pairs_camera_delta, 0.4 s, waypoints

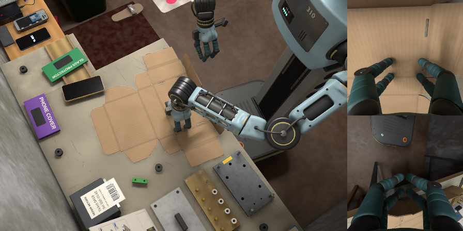R 126 -228 1262, 10 70 71, 47 60 -65, 2, tips 19 -9 132, 19 9 131, -19 10 131, -19 -9 131. L 13 13 1187, -6 39 92, 35 87 -34, 50, tips 19 34 131, 19 -32 131, -19 -32 131, -19 33 131. Base. Camera 1114, 5 -39 -92

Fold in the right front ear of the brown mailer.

R: position x=-5 y=-5 z=+12 rotation rx=-1.4 ry=+4.7 rz=+3.0 grip=+1 index index_x=+0 index_y=+0 index_z=+0 middle middle_x=+0 middle_y=+0 middle_z=-1 ring ring_x=+0 ring_y=+0 ring_z=-1 | L: position x=+3 y=+5 z=+12 rotation rx=-0.3 ry=+0.2 rz=-0.3 grip=+1 thumb thumb_x=+2 thumb_y=-1 thumb_z=+1 index index_x=+0 index_y=-2 index_z=+2 middle middle_x=+0 middle_y=-3 middle_z=+1 ring ring_x=+0 ring_y=+4 ring_z=+1 | base forward=+0 left=+0 turn_left=+0.0
